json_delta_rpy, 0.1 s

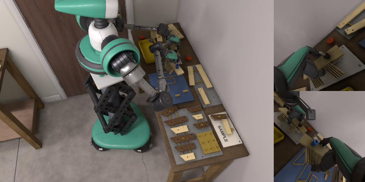R 380 -125 995, 4 -5 -100, 100 -5 4, 83, tips 15 -1 124, 24 96 125, 6 96 125, -10 43 56, -22 42 51. L 531 55 915, 1 8 -100, -97 25 1, 45, tips 15 -17 124, 24 -77 125, 6 -77 125, -10 -40 60, -21 -40 54. Base. Camera -215 -915 2033, 23 54 -81, 89 -45 -4

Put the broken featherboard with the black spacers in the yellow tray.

{"right": {"grip": 0.71, "thumb": {"thumb_x": -1.0, "thumb_y": -0.4, "thumb_z": -1.0}, "index": {"index_x": 1.0, "index_y": -0.7, "index_z": -0.1}}, "left": {"position": {"x": 0.9, "y": -0.2, "z": 11.5}, "grip": 0.32, "ring": {"ring_x": 0.1, "ring_y": -0.8, "ring_z": -2.5}, "little": {"little_x": -0.2, "little_y": -1.1, "little_z": -2.0}}}
